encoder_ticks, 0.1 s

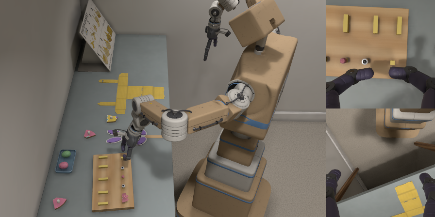R joints 142 29 -105 126 -71 41 99, 288 -192 266, 0 0 -100, 0 100 0, 126, tips 0 -74 146, 0 74 147. L joints 113 64 -122 105 -69 -14 -104, 419 487 80, 28 20 -94, 61 -80 1, 21, tips 0 20 130, 0 -18 130. Torso joints 469. Base. Camera -147 1374 1327, 29 -67 -68, -90 -43 4
3665,2374,854,3481,1239,2518,3170,126,0,-74,146,0,74,147,3333,2779,656,3238,1259,1892,859,21,0,20,130,0,-18,130,469,0,0,2048

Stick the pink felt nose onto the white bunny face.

3665,2373,853,3481,1239,2518,3169,126,0,-74,146,0,74,147,3349,2881,647,3221,1273,1889,713,19,0,19,129,0,-15,129,469,0,0,2048
